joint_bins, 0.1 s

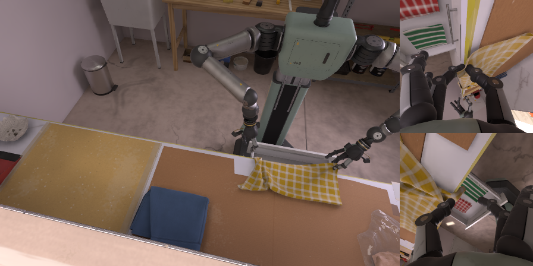R joints 93 54 -111 123 -62 -14 -65, 456 -204 914, 16 14 -98, -74 -63 -22, 45, tips 0 -32 145, 23 101 131, 0 31 146, -23 101 131. L joints 79 78 -116 123 -18 -9 -69, 458 238 884, 41 -49 -77, 89 2 46, 0, tips 0 7 145, 23 -77 145, 0 -9 148, -23 -77 146. Torso joints 786. Base. Camera 1230 -285 1979, -59 -14 -79, -23 97 1

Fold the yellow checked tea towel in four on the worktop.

129 122 128 124 123 132 131 89 128 128 128 128 128 128 128 128 128 128 128 128 128 128 128 128 128 128 128 0 128 128 128 128 128 128 128 128 128 128 128 128 128 128 128 128
